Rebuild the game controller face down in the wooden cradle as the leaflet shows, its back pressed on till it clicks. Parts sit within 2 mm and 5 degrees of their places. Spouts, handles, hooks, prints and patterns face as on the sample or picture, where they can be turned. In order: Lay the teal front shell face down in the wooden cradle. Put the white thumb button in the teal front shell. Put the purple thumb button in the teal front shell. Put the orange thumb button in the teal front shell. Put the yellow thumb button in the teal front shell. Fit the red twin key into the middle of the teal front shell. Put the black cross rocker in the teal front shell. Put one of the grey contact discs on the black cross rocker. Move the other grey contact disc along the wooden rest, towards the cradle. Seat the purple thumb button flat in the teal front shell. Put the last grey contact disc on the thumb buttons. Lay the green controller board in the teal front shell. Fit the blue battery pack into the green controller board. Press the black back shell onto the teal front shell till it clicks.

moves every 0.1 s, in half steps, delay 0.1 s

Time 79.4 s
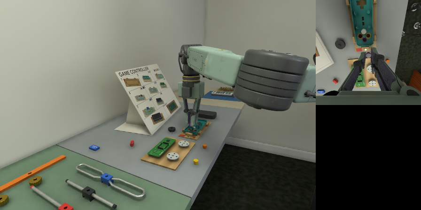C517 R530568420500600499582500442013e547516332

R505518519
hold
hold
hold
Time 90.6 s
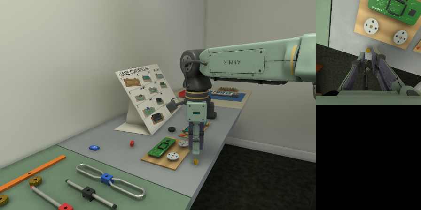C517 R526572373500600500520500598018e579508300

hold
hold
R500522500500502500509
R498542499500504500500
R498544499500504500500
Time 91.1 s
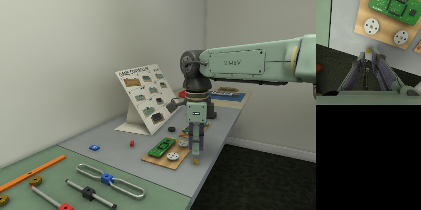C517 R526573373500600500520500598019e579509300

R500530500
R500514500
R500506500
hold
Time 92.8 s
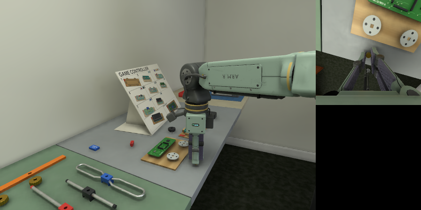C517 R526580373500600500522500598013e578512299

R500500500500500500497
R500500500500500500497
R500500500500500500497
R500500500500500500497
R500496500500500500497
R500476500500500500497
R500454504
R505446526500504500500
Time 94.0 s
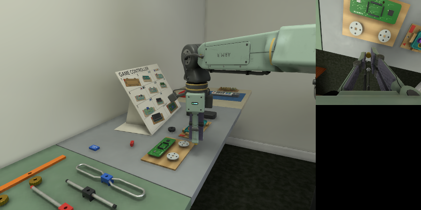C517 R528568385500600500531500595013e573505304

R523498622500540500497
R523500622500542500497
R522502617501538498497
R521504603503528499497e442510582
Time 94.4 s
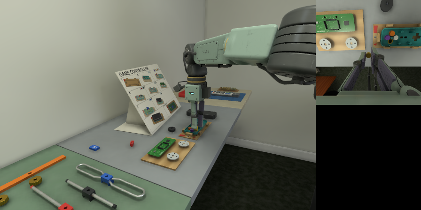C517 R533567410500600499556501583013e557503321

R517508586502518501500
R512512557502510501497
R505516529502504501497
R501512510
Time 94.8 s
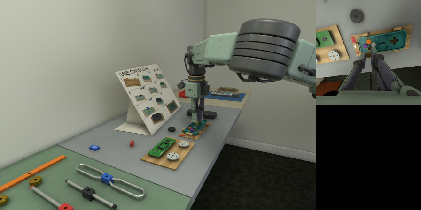C517 R536569426500600499566501575013e548504336

hold
hold
R500500500
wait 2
R500518500
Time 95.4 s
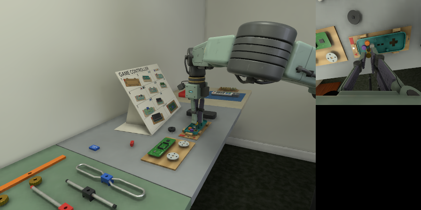C517 R536570427500600500566500575013e547505337

R499536502
R499540502
R499530502500500500497
R500514500500500500497
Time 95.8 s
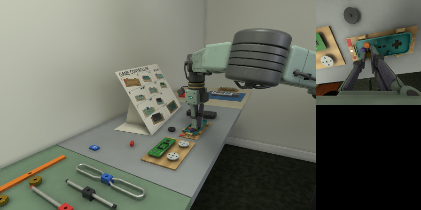C517 R536577427500600500566500575013e546508337

hold
R501502498500500500497
hold
hold
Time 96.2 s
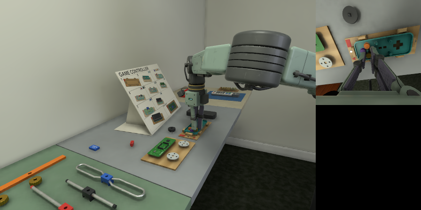C517 R536578427500600500566500575013e546508337

R500502500
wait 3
R500502500500500500510
R500502500500500500504
hold
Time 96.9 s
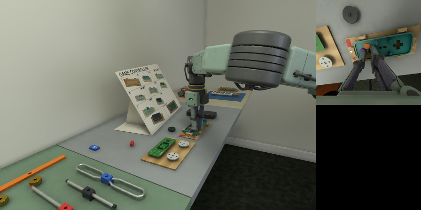C517 R536578427499600500566500575015e546508337

hold
hold
hold
hold
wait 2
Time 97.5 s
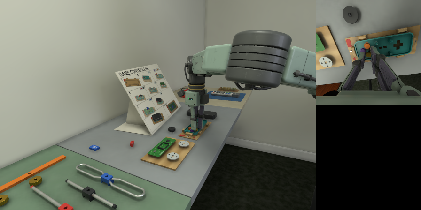C517 R536578427499600500566500575017e546508337

hold
hold
hold
R496482500
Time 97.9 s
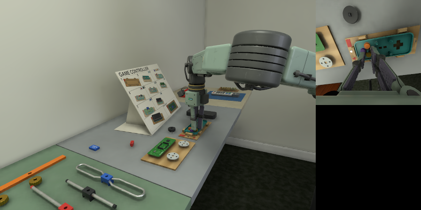C517 R536578427499600500566500575017e546508337

R486464496499496497500
R459458486499470497500
R434470478500442500500
R426482475500418500500
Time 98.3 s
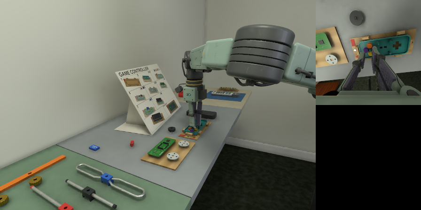C517 R533572426501600500560500580017e547506337

R432492477500408500500
R437496480499402502500
R442500480499400502500
R446498481499400502500
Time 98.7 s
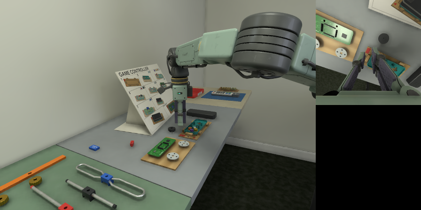C517 R518570421501600500501500600017e548502336

R446500481500400500500e501490506
R445498482499400502500e499492509
R443500481499400502500e496498510
R439498481499402502500e491516506
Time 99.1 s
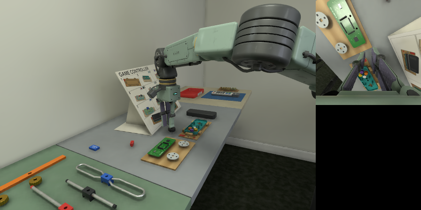C517 R507569417501600500436501577017e549499338

R432500477502404501500e488522509
R412502471502414501500
R399502466499434502500
R399502466499464502500
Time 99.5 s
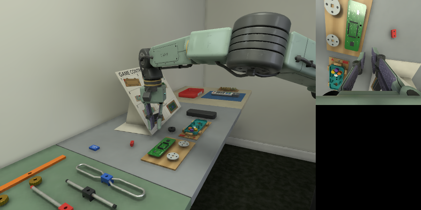C517 R492569412501600501402501520017e546502340

R407506468
R437512480
R464516490499502502500
R486512496
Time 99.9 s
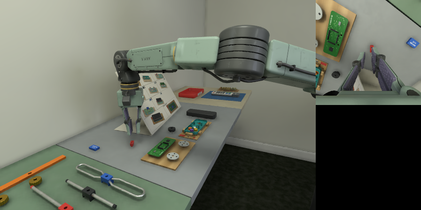C517 R474571406501600500400501504017e543506347

hold
R500500500
hold
hold
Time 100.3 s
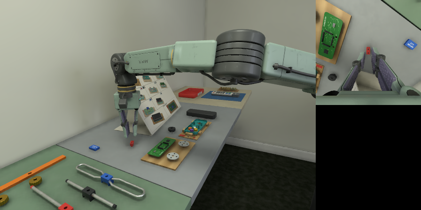C517 R472572406500600500400500504017e542507348

R501520498500500500507
R501538498
R501544498
R500530500
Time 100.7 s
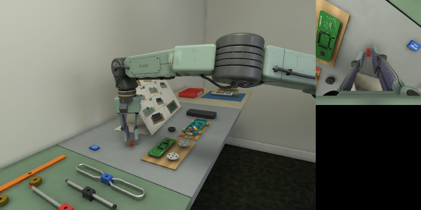C517 R472577405500600500400500504024e542509348

R501514498
hold
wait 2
R499500502500500500485
hold
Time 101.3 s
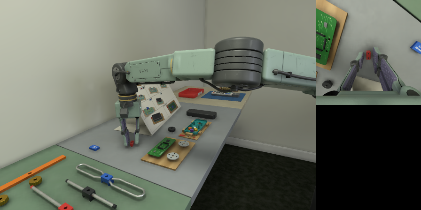C517 R472580405500600500400500504024e541511347

hold
hold
hold
hold
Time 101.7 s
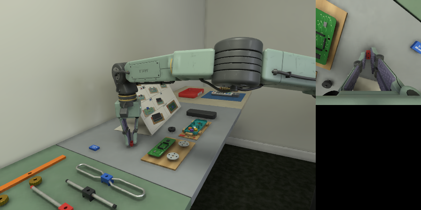C517 R472580405500600500400500504012e541511348

hold
hold
R503476499
R506452501500502500500
R523442512500514500500
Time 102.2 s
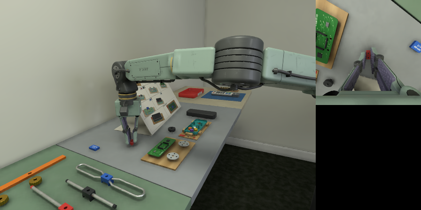C517 R473577406500600500400500504011e542510348

R544448525499532497500
R560464532499558494500
R568478535498580492500
R563492532498590492500
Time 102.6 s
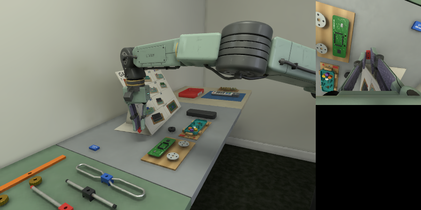C517 R482568410502600499406502533011e544504346

R555496529499594490500
R548498525500594488500
R546500524503592488500
R546500524503594488500
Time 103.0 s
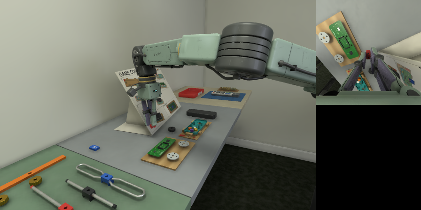C517 R493567416507600496447507584011e543504346

R543500522506592487500
R542500524506594487500
R541502521507592485500
R541500521507592485500
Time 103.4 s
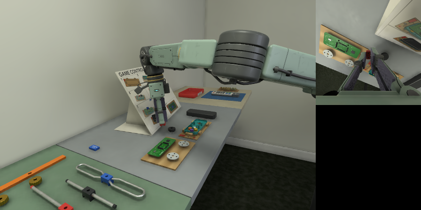C517 R502567421512599493510506599011e542507347

R541500521508592484500
R540500523509590485500
R542500524512592484500e496500514
R543500522513592482500e497498512
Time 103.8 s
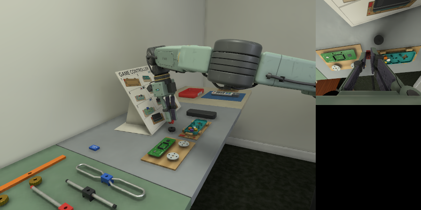C517 R511567425516598490568496573011e541511350

R546498521514592481500e499484516
R546500524514592481500e497494517
R550500526514588481500e495502520
R558502531517592480500e495496523
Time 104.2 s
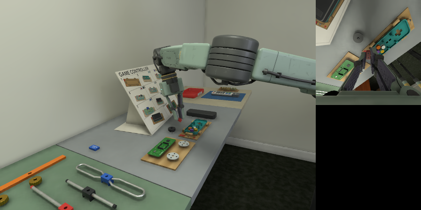C517 R520567430521597487597481517011e540509353

R563504532517588480500e495500523
R564506533516574482500
R563512532514558485500
R542522524508532491500
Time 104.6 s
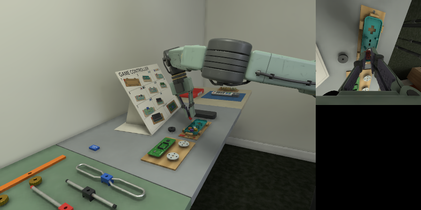C517 R533568436526595484586470459011e539510358

R520524510
R505518503
R502506501500500500500
hold
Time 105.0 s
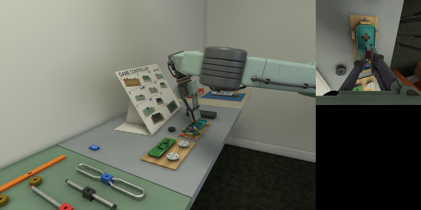C517 R537572439527595484581469451011e538513360

hold
hold
R500516500
R502530501
R502534501500502500500
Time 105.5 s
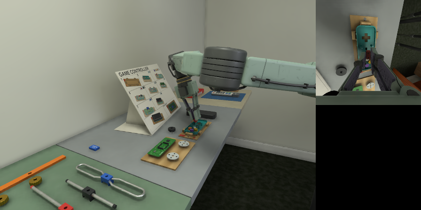C517 R537572439526595484581469451011e538514360

R500524500
R500514500
hold
hold
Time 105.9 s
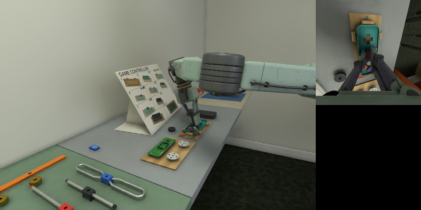C517 R537578439526595484581469450011e537516360

hold
R500500500500500500505
hold
hold
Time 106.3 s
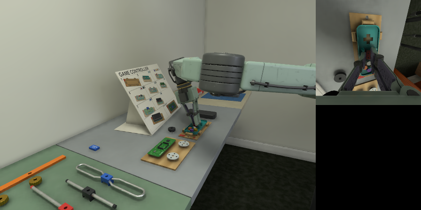C517 R537578439526595484581469450012e537516360

hold
hold
hold
R498480499
R492462497502496504500
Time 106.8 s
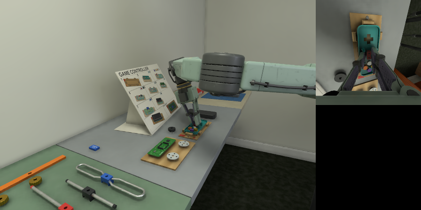C517 R537578439526595484581469450016e537516360

R474458496510480522500
R455470493517464541500
R434482489517462541500
R419490487514470530500
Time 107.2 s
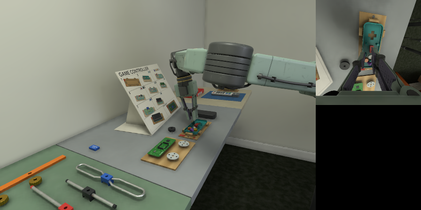C517 R532571438514599492590484460017e540510354

R415500485509484515500
R422504485
R448512489
R470516495
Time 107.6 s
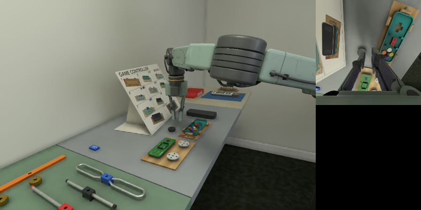C517 R516570435501600500596500472017e542509348

R489514498
hold
hold
hold
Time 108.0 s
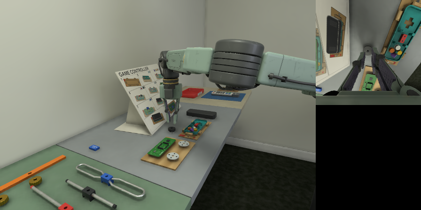C517 R512572434501600500596500472017e541511349

hold
R500500500500500500527
hold
hold
hold
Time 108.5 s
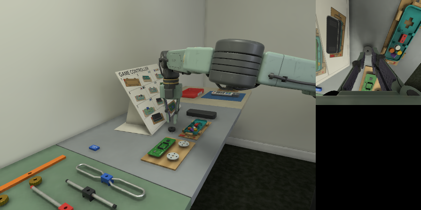C517 R512572434500600500596500472020e541511349

hold
hold
hold
hold
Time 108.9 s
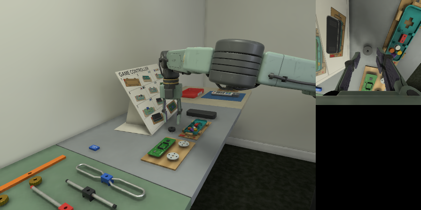C517 R512572434500600500596500472044e541511349

R499512502500508500500
R498530503499522502500
R496542502499526502500
R499536502500516500500
R500524500
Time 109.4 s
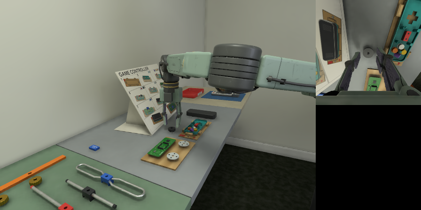C517 R512577435500600500592500461044e540513349

R500510500
hold
hold
R500500500500500500481
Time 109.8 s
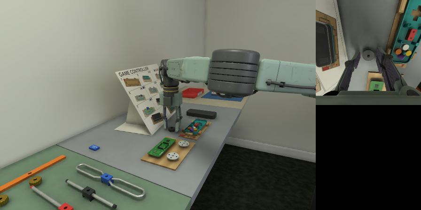C517 R512580435500600500591500459044e540515349

hold
hold
hold
hold
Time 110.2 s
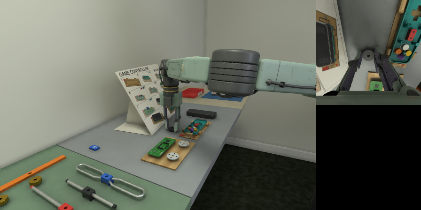C517 R512580435500600500591500459032e540515349

hold
R500500500500500500491
hold
hold
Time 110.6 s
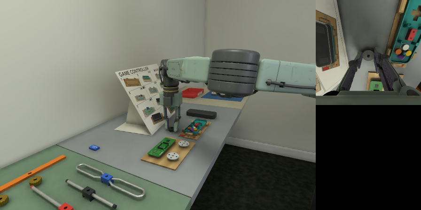C517 R512580435500600500591500459031e540515349

hold
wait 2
R500478500
R504456500
R517444506
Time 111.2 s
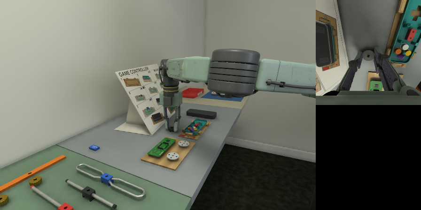C517 R512579435500600500591500459031e540514349

R538448514500496500500
R569460526500492500500
R592476534500488500500
R602492537500484500500
